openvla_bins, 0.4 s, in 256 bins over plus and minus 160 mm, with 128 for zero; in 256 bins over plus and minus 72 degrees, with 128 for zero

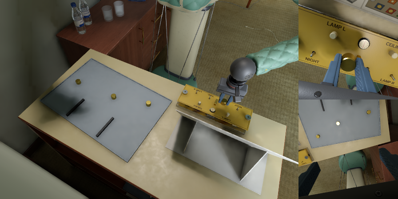R -223 -373 623, -1 57 82, -85 -43 30, 110. L 347 8 886, -1 58 81, -92 -31 21, 25. Camera 1660, 1 -58 -82

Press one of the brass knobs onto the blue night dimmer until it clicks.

128 128 128 128 128 128 255 179 131 125 128 133 134 1
